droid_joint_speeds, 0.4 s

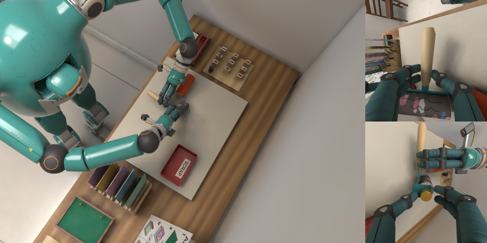R joints 79 9 -52 61 95 -64 -52, 466 223 135, -17 72 -68, -20 65 74, 31, tips 0 -25 145, 12 23 146, -12 24 146. L joints 13 70 -13 112 107 -60 -59, 387 257 76, 19 -71 -67, -14 66 -74, 15, tips 0 16 145, 12 -16 146, -12 -16 146. Torso joints 483. Base. Camera 740 -150 1412, -17 28 -94, 72 69 7

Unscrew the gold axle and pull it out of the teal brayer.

[0.05, 0.03, -0.09, 0.01, 0.07, 0.05, 2.09, 0.75, 0.000, 0.000, 0.000, 0.000, 0.000, 0.000, 0.000, 0.000, 0.000, 0.00, 0.00, 0.01, 0.01, 0.00, 0.00, 0.00, 1.00, 0.000, -0.003, 0.000, 0.000, -0.003, 0.004, 0.000, -0.001, 0.003, -0.001, 0.000, 0.000, 0.000]
